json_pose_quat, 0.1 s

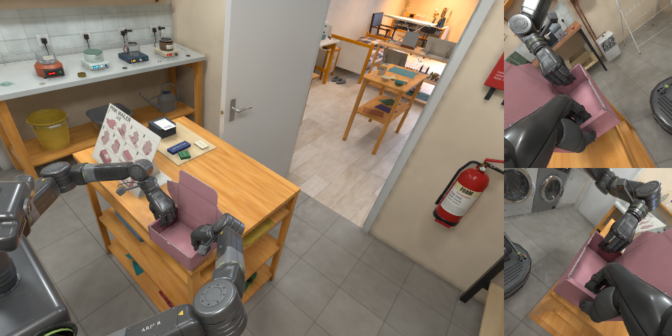R 510 -74 930, 0 0 -100, -12 99 0, 5, tips 15 34 124, 20 54 125, 4 54 125, -13 54 122, -28 54 109. L 482 131 929, 0 0 -100, -11 99 0, 5, tips 15 -37 124, 21 -56 125, 4 -57 125, -12 -57 122, -27 -56 110. Base. Camera 98 -566 1807, 63 49 -60, 67 -73 11
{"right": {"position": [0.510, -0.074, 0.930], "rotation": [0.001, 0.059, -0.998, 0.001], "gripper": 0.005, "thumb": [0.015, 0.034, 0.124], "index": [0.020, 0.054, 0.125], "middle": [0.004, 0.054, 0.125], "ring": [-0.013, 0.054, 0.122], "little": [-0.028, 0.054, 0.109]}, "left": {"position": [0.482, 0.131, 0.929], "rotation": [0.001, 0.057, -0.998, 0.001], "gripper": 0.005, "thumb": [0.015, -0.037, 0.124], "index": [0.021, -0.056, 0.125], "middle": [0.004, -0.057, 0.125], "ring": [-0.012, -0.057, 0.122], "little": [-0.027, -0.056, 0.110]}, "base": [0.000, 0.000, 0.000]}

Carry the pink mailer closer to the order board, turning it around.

{"right": {"position": [0.512, -0.098, 0.940], "rotation": [-0.003, 0.015, -1.000, 0.000], "gripper": 0.000, "thumb": [0.017, 0.055, 0.117], "index": [0.020, 0.045, 0.121], "middle": [0.005, 0.049, 0.123], "ring": [-0.012, 0.051, 0.121], "little": [-0.028, 0.052, 0.109]}, "left": {"position": [0.502, 0.108, 0.939], "rotation": [0.001, 0.018, -1.000, 0.001], "gripper": 0.000, "thumb": [0.017, -0.057, 0.116], "index": [0.020, -0.047, 0.121], "middle": [0.005, -0.053, 0.123], "ring": [-0.012, -0.053, 0.120], "little": [-0.028, -0.054, 0.109]}}
